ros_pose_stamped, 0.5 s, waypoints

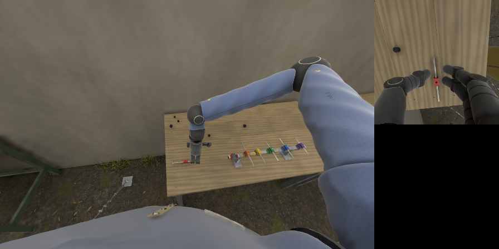R 492 16 93, 0 -1 -100, -99 -11 0, 26, tips 0 -25 176, 15 23 178, -15 24 178. Base. Camera 134 8 835, 63 10 -77, 16 -99 0
pose: {position: {x: 0.4924, y: 0.0158, z: 0.0927}, orientation: {x: 0.745, y: -0.667, z: 0.004, w: 0.003}}
gripper: {position: 0.0257}
thumb: {thumb_x: 0.0000, thumb_y: -0.0247, thumb_z: 0.1764}
index: {index_x: 0.0152, index_y: 0.0235, index_z: 0.1782}
middle: {middle_x: -0.0152, middle_y: 0.0235, middle_z: 0.1781}
base: {forward: 0.0000, left: 0.0000, turn_left: 0.000}

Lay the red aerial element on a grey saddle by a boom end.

pose: {position: {x: 0.4809, y: 0.0775, z: 0.0632}, orientation: {x: 0.799, y: -0.602, z: 0.002, w: -0.002}}
gripper: {position: 0.0255}
thumb: {thumb_x: 0.0000, thumb_y: -0.0248, thumb_z: 0.1763}
index: {index_x: 0.0152, index_y: 0.0236, index_z: 0.1781}
middle: {middle_x: -0.0152, middle_y: 0.0229, middle_z: 0.1781}
